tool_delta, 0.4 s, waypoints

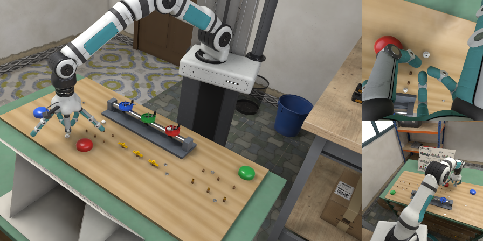R -314 755 930, 0 100 0, -27 0 96, 18, tips 0 -17 133, 113 -36 129, 10 13 132, -10 14 133, -113 -37 129. Base. Camera 812, 7 58 81, 99 -12 0

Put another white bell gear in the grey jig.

R509502540500500500510t500496500i501500499m502504500r498504500l500500500 B500500500
